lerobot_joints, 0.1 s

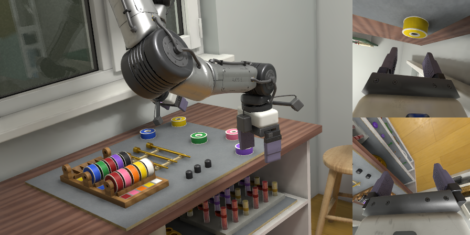R joints 24 29 -74 95 31 -76 26, 329 -118 147, 0 0 -100, 64 -77 1, 94. L joints -21 48 -74 86 -30 -85 -12, -15 447 86, 28 71 -64, -93 36 0, 60. Torso joints 697. Camera 453 -1286 628, -25 92 -31, 97 23 -10
{"right_j1.pos": 23.5, "right_j2.pos": 29.2, "right_j3.pos": -73.9, "right_j4.pos": 95.4, "right_j5.pos": 31.2, "right_j6.pos": -76.1, "right_j7.pos": 25.7, "right_grip.pos": 100, "left_j1.pos": -21.4, "left_j2.pos": 47.9, "left_j3.pos": -73.5, "left_j4.pos": 86.3, "left_j5.pos": -30.5, "left_j6.pos": -84.8, "left_j7.pos": -11.6, "left_grip.pos": 64, "t1.pos": 696.5}

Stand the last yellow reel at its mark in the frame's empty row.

{"right_j1.pos": 23.5, "right_j2.pos": 29.2, "right_j3.pos": -73.9, "right_j4.pos": 95.4, "right_j5.pos": 31.2, "right_j6.pos": -76.1, "right_j7.pos": 25.7, "right_grip.pos": 100, "left_j1.pos": -21.0, "left_j2.pos": 46.6, "left_j3.pos": -73.4, "left_j4.pos": 83.8, "left_j5.pos": -30.3, "left_j6.pos": -83.7, "left_j7.pos": -11.4, "left_grip.pos": 64, "t1.pos": 696.6}
